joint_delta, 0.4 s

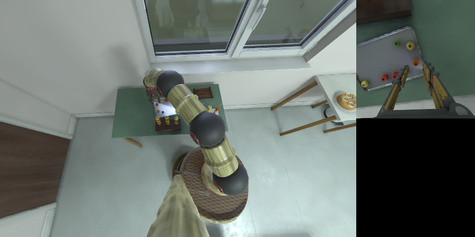R joints -45 54 29 58 0 38 37, 535 498 87, 0 0 -100, -14 99 0, 41. Torso joints 378. Base. Camera 34 210 1082, 35 6 -93, 18 -98 0

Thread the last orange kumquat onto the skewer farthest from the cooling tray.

R500511500494498493504500 B500500500
